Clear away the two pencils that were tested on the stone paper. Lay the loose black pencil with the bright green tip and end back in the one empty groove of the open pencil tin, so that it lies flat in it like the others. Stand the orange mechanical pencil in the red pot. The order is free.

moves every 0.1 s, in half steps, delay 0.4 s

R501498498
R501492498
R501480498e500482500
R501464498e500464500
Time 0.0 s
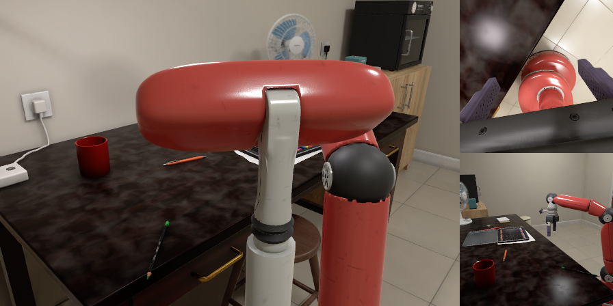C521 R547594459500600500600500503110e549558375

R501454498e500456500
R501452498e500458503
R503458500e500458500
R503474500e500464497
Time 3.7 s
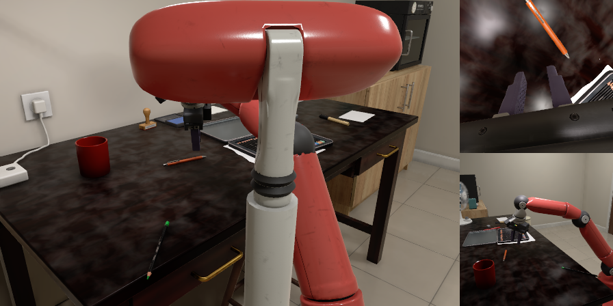C521 R476589489502597525492475597030e528559409

R484516508503474492500
R496514502504482495500
hold
hold
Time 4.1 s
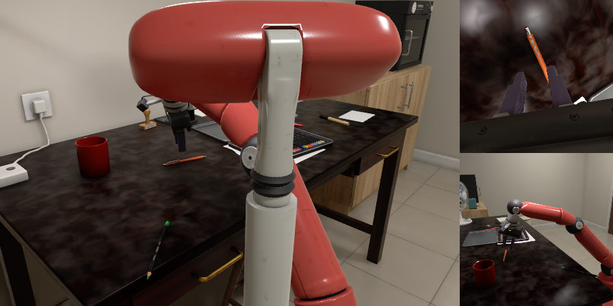C521 R465592494502596529464473590030e519566415

R504498498500500500500
hold
R501500498
R494506501497500498500
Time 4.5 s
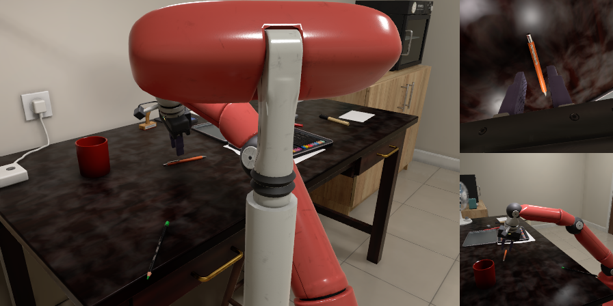C521 R464595495502595532454473584030e519567415

R489514502492498497500
R483526502489498494500
R483530502489500494500
R489532502489500494500
R499528502494498495500
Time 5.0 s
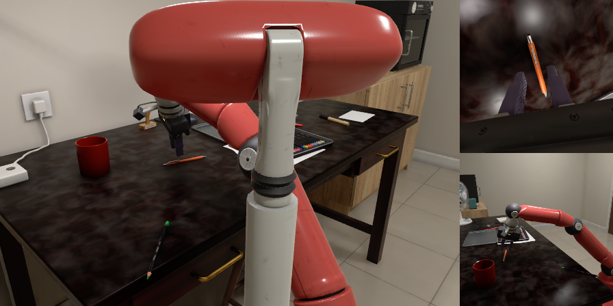C521 R463596495503595530453475585030e517568416

R503520500
R504510498500500500500
R502504497
hold
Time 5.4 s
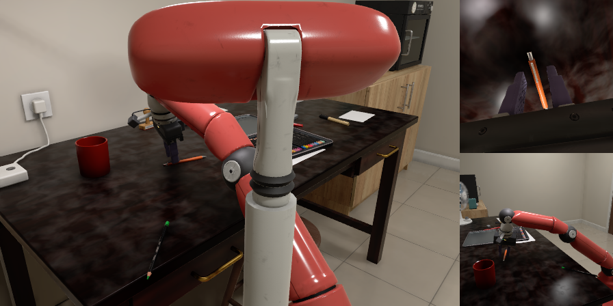C521 R460603496507597522451484586030e510577422

hold
R501500498500500500470
hold
hold
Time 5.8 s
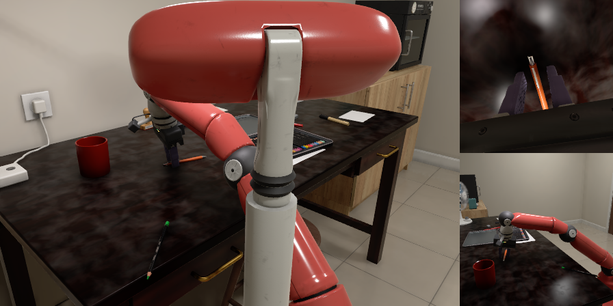C521 R460605496508597522451485586030e511577422

hold
hold
hold
R504494498
R503484500503500502500
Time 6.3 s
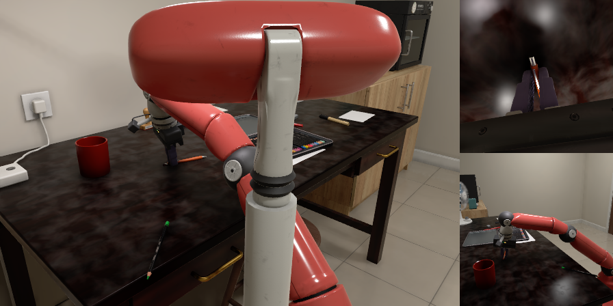C521 R460606496508597521451485586009e510577422

R501472498508500506500
R502456497514500508500
R502450497516500509500
R501466498511500506500
hold
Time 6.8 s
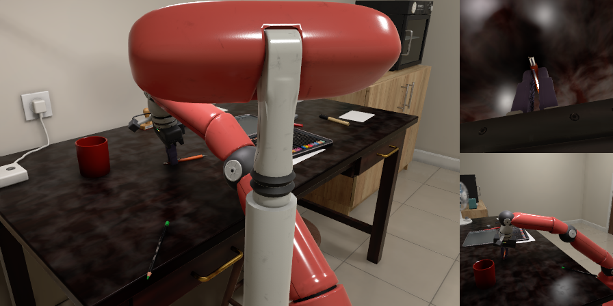C521 R460604496507597522451484586009e511577422

hold
R502498497
hold
R502496497500500503500
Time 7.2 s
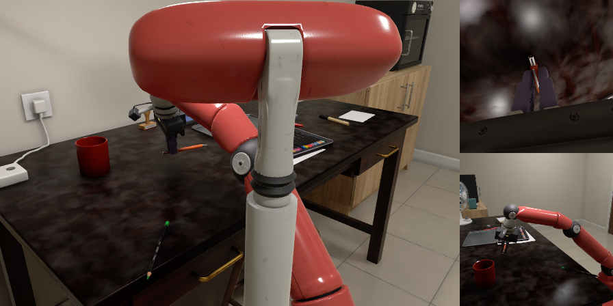C521 R460596496502595531452474584009e514571418

R501488498500500510500
R500474497501500518500
R492458494501498528500
R483448490501496536500
